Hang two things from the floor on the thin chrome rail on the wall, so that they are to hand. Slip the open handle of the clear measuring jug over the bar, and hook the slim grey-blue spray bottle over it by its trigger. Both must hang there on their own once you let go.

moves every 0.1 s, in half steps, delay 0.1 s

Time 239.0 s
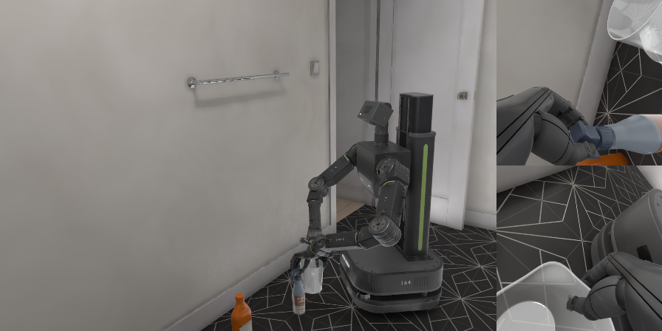C515 R577758687481596478563529572000t514537604i517547606m504545604r490539602l476541592e588666734 L543732633457586474553500415015t513476604i518448605m504448605r490448602l477452592e623661579

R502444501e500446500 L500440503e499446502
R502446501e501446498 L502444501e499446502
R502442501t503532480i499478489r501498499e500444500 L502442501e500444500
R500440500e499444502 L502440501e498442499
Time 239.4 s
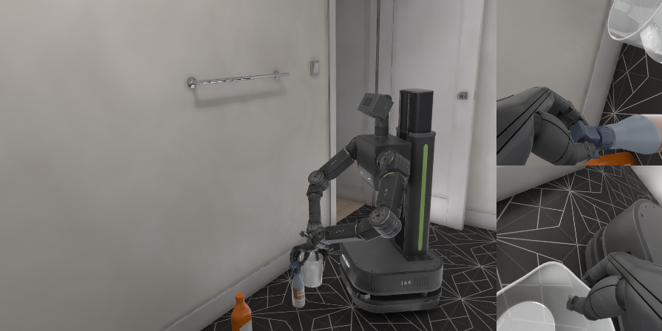C515 R577749687481596478563529572000t514537604i517547606m504545604r490539602l476541592e588657734 L543723633457586474553500415015t513476604i518448605m504448605r490448602l477452592e622652579

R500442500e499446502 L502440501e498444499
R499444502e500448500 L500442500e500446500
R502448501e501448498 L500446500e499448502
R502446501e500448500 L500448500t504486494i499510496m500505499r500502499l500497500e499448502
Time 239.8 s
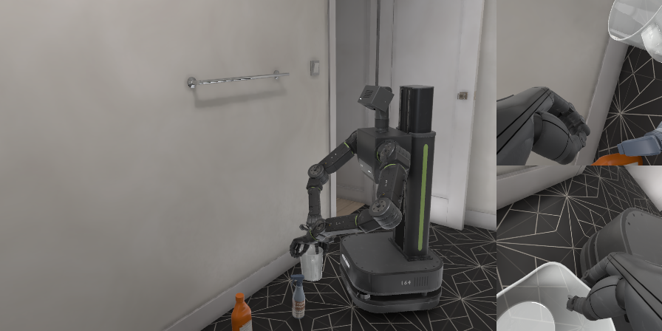C515 R577740687481596478563529572000t514537604i518547606m504545604r490539602l476541592e588648734 L543713633457586474553500415000t511459598i518456603m504453603r490452601l477452592e622643579

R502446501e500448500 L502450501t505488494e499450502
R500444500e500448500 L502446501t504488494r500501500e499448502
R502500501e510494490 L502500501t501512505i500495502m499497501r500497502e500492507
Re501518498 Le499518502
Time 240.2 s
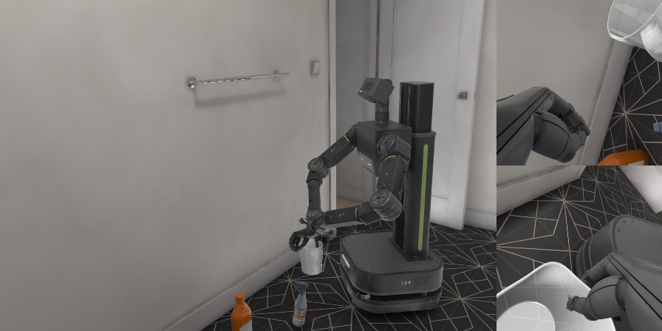C515 R577731687481596478563529572000t514537604i518547606m504545604r490539602l476541592e588639734 L543705633457586474553500415000t511459599i517456603m504454604r490453601l477449592e622635579

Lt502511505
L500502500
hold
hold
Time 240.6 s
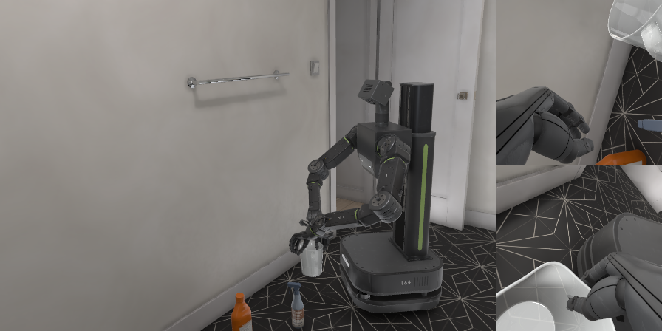C515 R577735687481596478563529572000t514537604i518547606m504545604r490540602l476541592e588641734 L543708633457586474553500415007t513471605i517451605m503451605r490450602l477449592e622637579

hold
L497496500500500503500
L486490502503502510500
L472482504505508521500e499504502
